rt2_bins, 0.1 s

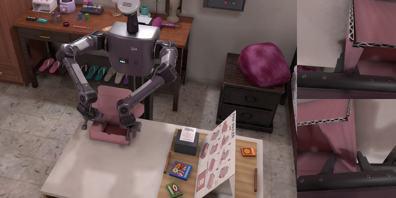R 445 -92 50, -50 13 -86, -3 -99 -13, 52. L 429 114 22, -52 -3 -85, 5 -100 0, 9. Base. Camera 1827 581 1450, -75 -20 -63, -27 96 1

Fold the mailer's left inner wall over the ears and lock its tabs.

0 127 126 125 121 130 132 181 128 128 128 128 128 128 238 128 128 128
